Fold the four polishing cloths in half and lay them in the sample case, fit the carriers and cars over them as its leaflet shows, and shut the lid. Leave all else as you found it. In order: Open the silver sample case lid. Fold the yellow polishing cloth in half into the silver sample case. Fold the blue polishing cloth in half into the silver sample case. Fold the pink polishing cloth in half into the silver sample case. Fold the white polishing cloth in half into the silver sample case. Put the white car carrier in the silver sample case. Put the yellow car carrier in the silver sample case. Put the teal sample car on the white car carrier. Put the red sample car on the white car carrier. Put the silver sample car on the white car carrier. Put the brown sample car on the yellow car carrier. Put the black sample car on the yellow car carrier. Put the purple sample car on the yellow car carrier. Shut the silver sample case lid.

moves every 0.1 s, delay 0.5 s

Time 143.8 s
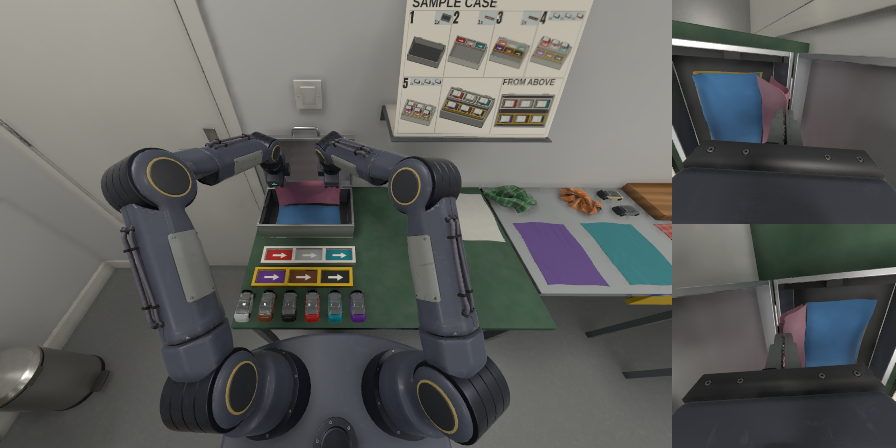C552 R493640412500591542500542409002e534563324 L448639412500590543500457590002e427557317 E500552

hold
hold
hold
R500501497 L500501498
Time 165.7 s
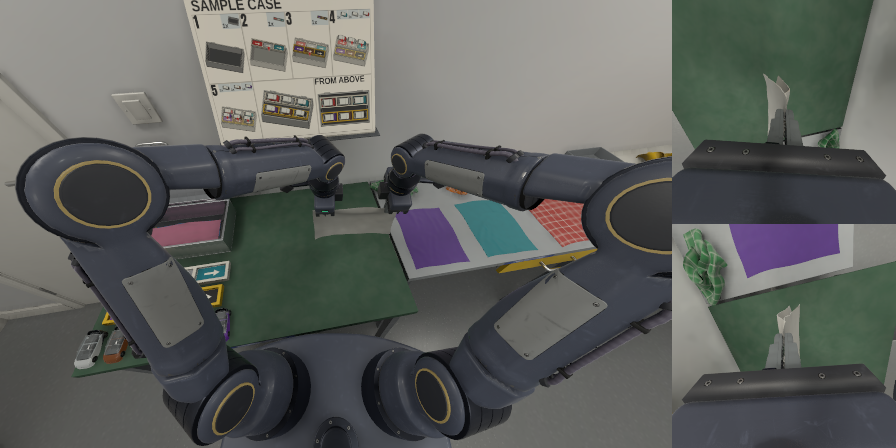C552 R534622363499597526503526403002e570535285 L489622361498597526496474596002e439536294 E500552

hold
hold
hold
hold
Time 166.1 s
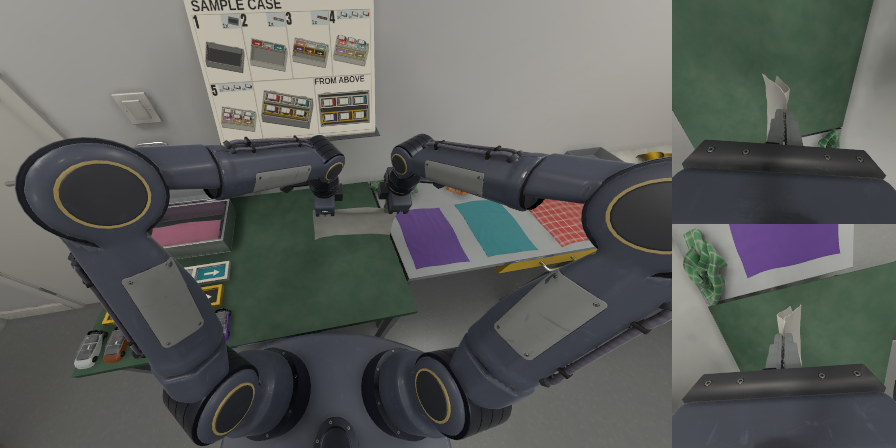C552 R534622363499597526503526403002e570535284 L489622361498597526496474596002e439536294 E500552

hold
hold
hold
hold
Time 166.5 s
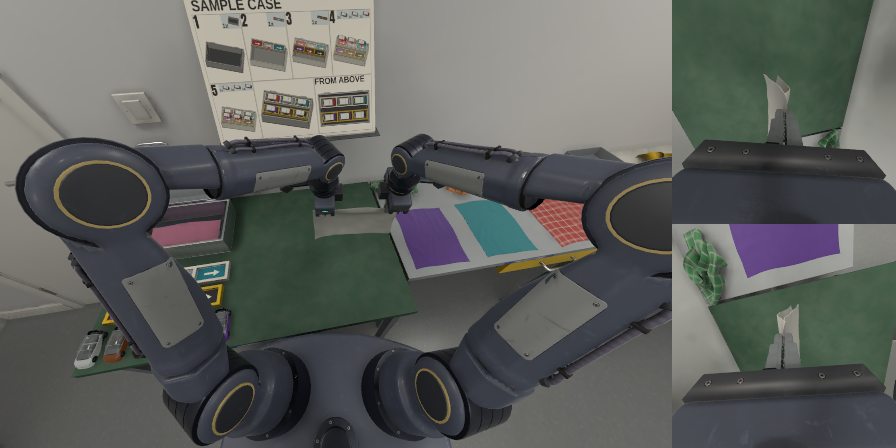C552 R534622363499597526503526403002e570535284 L489622361498597526496474596002e439536294 E500552

hold
hold
hold
hold
